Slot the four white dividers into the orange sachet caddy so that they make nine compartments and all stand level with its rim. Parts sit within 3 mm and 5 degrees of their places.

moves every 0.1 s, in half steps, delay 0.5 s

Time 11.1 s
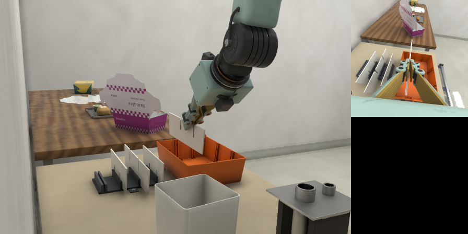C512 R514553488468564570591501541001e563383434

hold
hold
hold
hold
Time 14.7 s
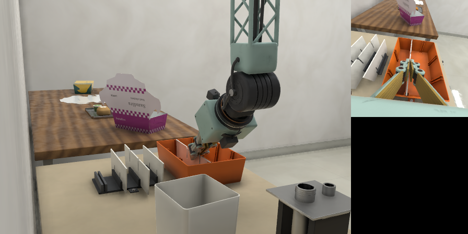C512 R518576489470564571592500539001e549404430

R500498500
R500488500
R500474500
R500460500
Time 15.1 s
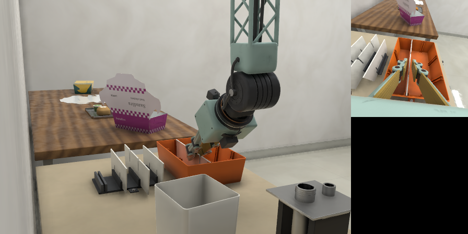C512 R518576489470564571592500539018e549404430

R498452499
R496454500499502502500
R489464500501504503500
R477480497502506496500
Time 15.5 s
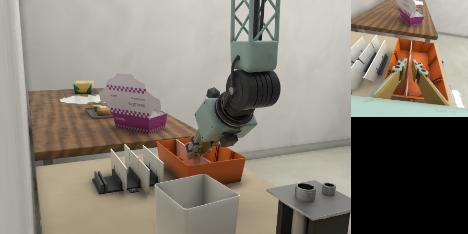C512 R518573489470564571592500539018e551401431

R466490492501510487500
R456496492495514481500
R448500488487516475500
R445502487478514475500
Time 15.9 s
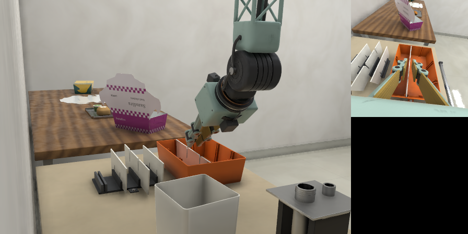C512 R517564489470564571592501538018e556393432

R443502486472512479500
R442500488467510481500
R442500488459506484500
R442502488455502489500
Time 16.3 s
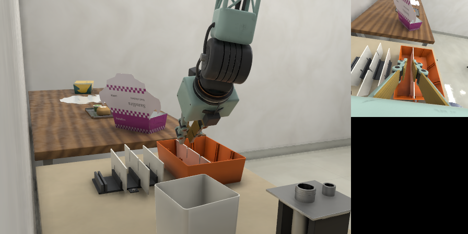C512 R508563487486569571595490529018e556392434

R444500489453498493500
R442502488451496498500
R446502489451494503500
R449504491456492507500
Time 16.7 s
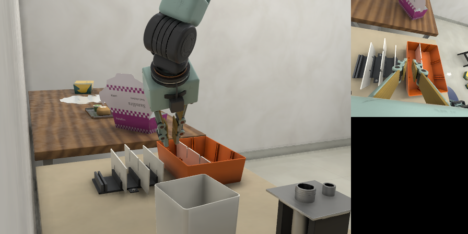C512 R497563484502582557595481525018e555392442

R458508492462492507500
R469512495471494507500
R477514497477494507500
R486516498486496507500
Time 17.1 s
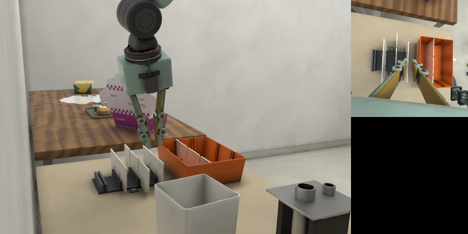C512 R484563480507597524594486532018e554391460

R496514500491498505500
R500512500
R502510501
hold
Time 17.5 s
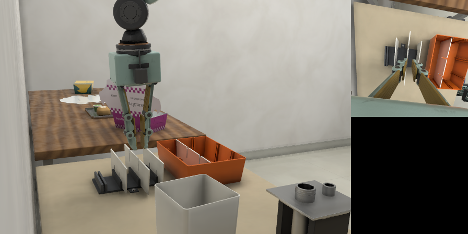C512 R476565478502600504592496539018e553393470

R502504501
hold
hold
hold
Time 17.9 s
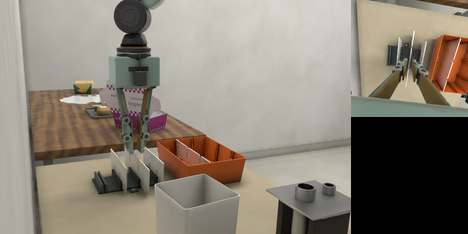C512 R475567478500600500592500540018e552394472

R500508500
R500518500
R500528500
R500530500
R500528500
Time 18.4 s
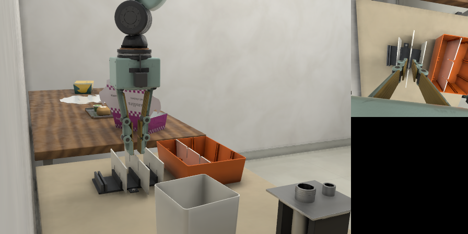C512 R475568478500600500592500540018e552394472

R500522500
R500514500
R500508500
hold
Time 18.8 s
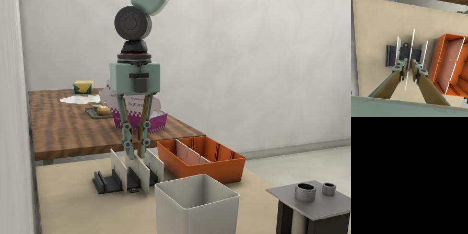C512 R475573478500600500592500540018e550397472

R500500500500500500482
hold
hold
hold
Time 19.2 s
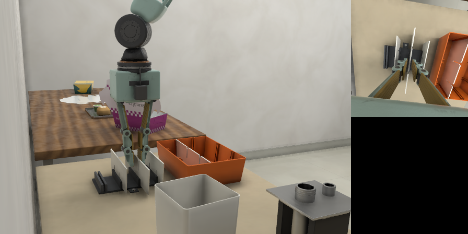C512 R475576478500600500592500540018e549400472

hold
hold
hold
hold
R500486500
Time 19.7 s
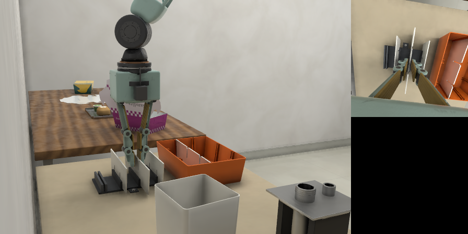C512 R475576478500600500592500540008e549400472

R500472500
R502450501
R502436501500502500500
R504422502500508500500
R509426504501516498500
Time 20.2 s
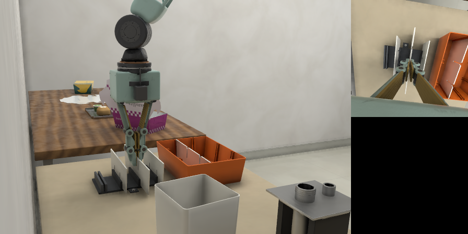C512 R475576478500600500592500540001e549399472

R518442508499530497500
R526458511499544497500
R535478515499558497500
R543492517501570498500
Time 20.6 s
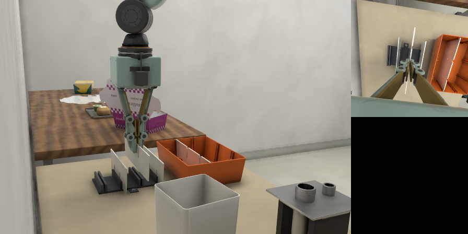C512 R475563479499600500593501537001e555390472

R546500520501576498500
R546500520501576498500
R546500520499576497500
R546500520501576498500
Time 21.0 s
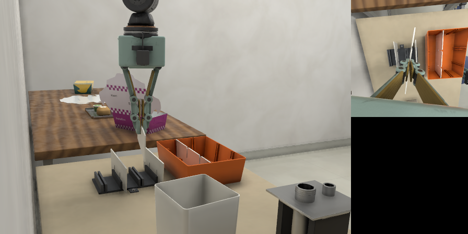C512 R481553481500600500600500507001e561382473

R546500520501576498500
R544498519501576498500
R544500519499576497500
R544500519499576497500
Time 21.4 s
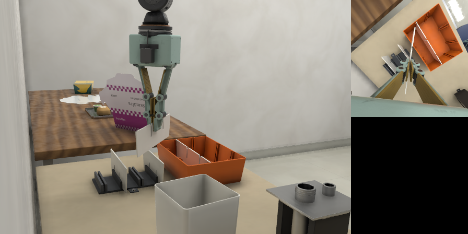C512 R489553485499600500591501459001e565379475

R546500520501576498500
R546498520501576498500
R546500520501576498500
R546500520501574498500
